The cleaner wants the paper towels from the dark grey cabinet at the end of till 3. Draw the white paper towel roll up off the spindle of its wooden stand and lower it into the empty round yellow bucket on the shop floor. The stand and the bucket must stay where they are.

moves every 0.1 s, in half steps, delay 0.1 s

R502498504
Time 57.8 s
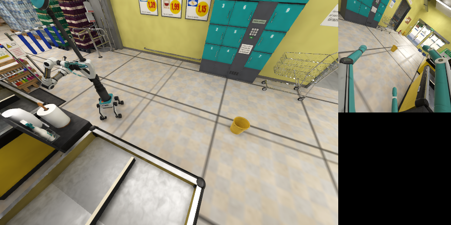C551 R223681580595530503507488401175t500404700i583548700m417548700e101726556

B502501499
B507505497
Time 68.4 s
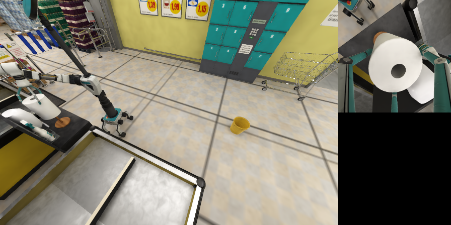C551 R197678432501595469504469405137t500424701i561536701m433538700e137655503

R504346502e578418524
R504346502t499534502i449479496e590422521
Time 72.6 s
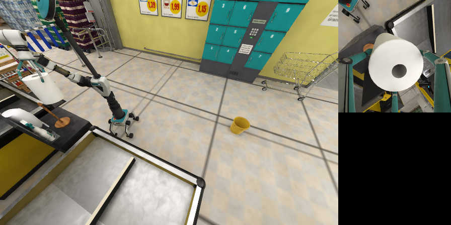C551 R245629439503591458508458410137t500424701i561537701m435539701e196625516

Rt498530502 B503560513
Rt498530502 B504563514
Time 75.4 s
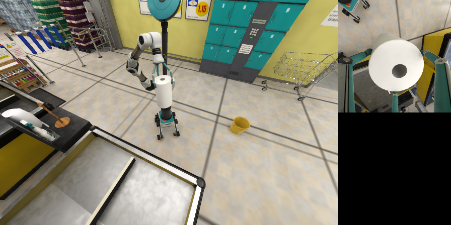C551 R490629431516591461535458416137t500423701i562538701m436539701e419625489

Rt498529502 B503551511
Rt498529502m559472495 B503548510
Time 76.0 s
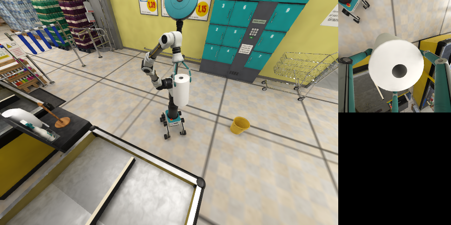C551 R524629436517591462539458418137t500423701i562538701m436539701e451625491

Rt498529502 B502528506
Rt498529502 B502523505
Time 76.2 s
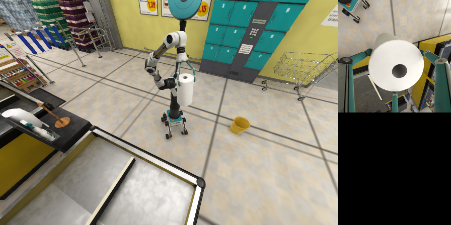C551 R533629437518591462540458418137t500423701i562538701m436539701e461625492

Rt497529502 B501519504
Rt497529502m559473495 B501514503
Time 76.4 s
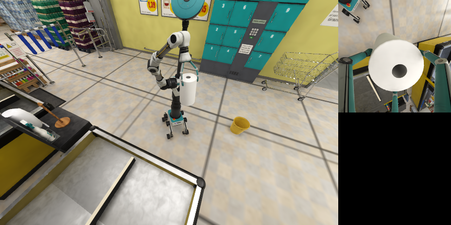C551 R538629438518591462540458419137t500423701i562538701m436539701e466625492

Rt497529502 B500510502
Rt497529502
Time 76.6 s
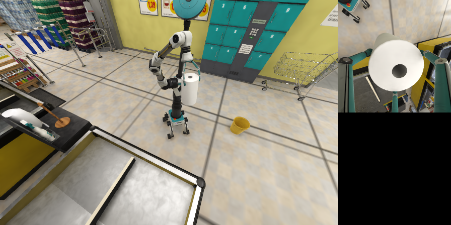C551 R540629438518591462541458419137t500423701i562538701m436539701e467625492

Rt497529502 B502502502
Rt497529502 B506502507
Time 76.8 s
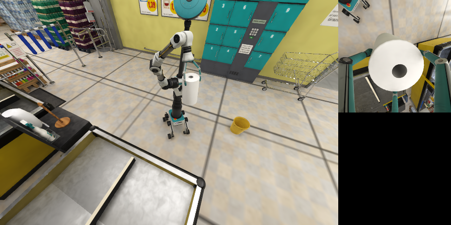C551 R541629439518591462541458419137t500423701i562538701m436539701e468625493

Rt497529502 B512506515
R510498502500500500500t497529502 B518509523
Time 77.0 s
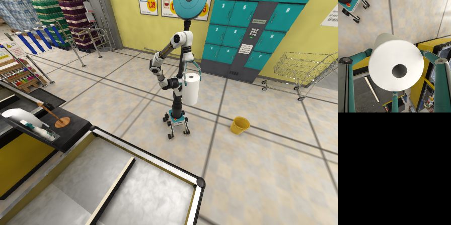C551 R542629437519591462541458419137t500423701i562538701m436539701e469625491

Rt497529502 B524513531
Rt497529502 B530515539
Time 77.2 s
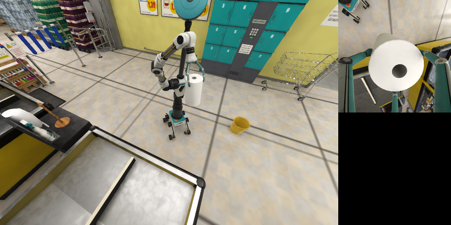C551 R549629434521591463544458421137t500423701i562538701m436539701e475625487

Rt497529502m560473495 B535518546
Rt497529502 B540520553
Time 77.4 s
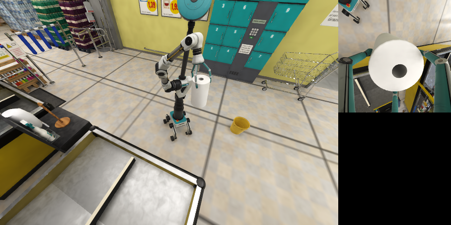C551 R567629430523591465550458425137t500423701i562538701m436539701e490625474

Rt497529502 B545523559
R502496504t497529502m559473495 B550526565
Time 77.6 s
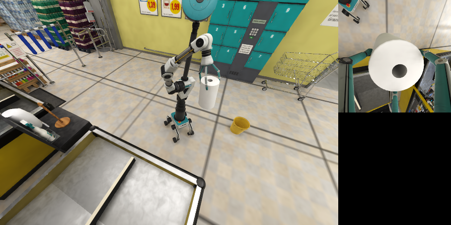C551 R584629426526591467556458429137t500423701i562538701m436539701e504625464

Rt497529502 B553529571
Rt497529502 B557531576
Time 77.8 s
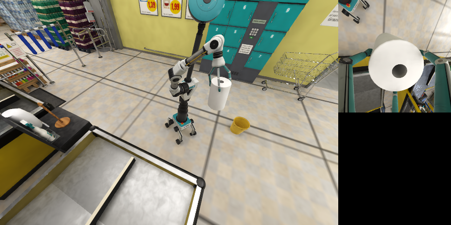C551 R600629423528591469561458433137t500423701i562538701m436539701e513625458

Rt497529502 B560532579
Rt497529502 B562534582
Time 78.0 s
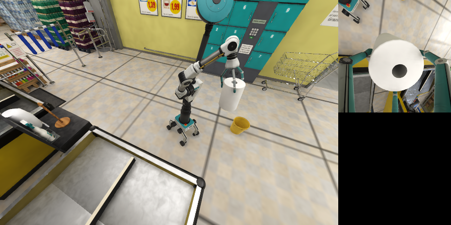C551 R631629422532591473570458442137t500423701i562538701m436539701e545625443

Rt497529502 B564536586
Rt497528502 B565537588
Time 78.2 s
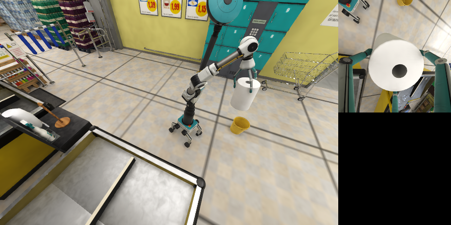C551 R651629423535591476575458449137t500423701i562538701m436539701e557625438

Rt497528502 B566537589
Rt497528502m560473495 B567537589
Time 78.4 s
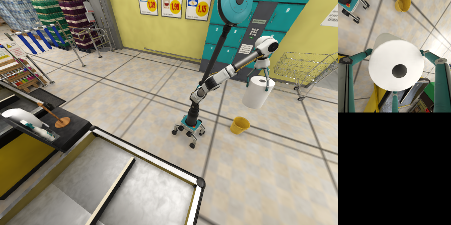C551 R679629428537591481581458458137t500423701i562538701m436539701e583625432

Rt497529502 B567537590
Rt497529502 B566537589
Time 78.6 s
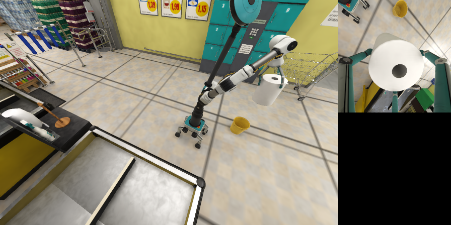C551 R706629437539591486585458469137t500423701i562538701m436539701e610625428

Rt497528502 B565537587
Rt497528502 B563535584
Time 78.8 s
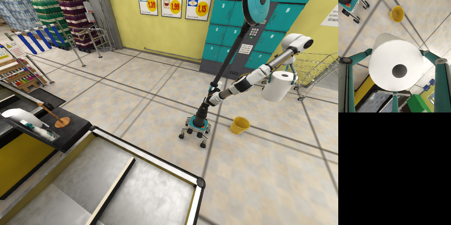C551 R731629448541591491589458480137t500423701i562538701m436539701e638625428

Rt497528502 B561534581
Rt497528502 B558532578
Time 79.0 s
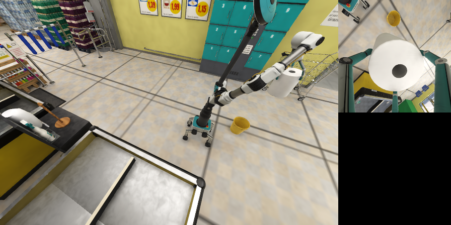C551 R759629467542591497591458493137t500423701i562538701m436539701e676625434

Rt497528502 B555530574
Rt497528502 B551527568
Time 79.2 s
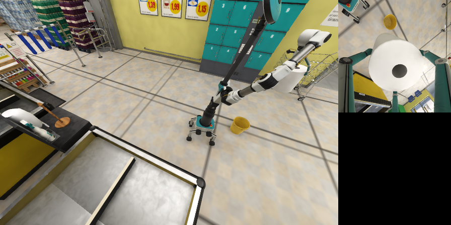C551 R773629478542591500591458501137t500423701i562538701m436539701e688625437

Rt497528502 B547525562
Rt497528502 B543522557
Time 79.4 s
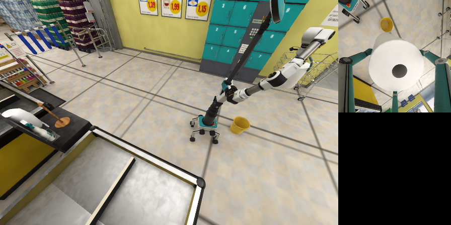C551 R788629493542591504590458509137t500423701i562538701m436539701e708625444

Rt497528502 B538520551
Rt497528502 B533517543
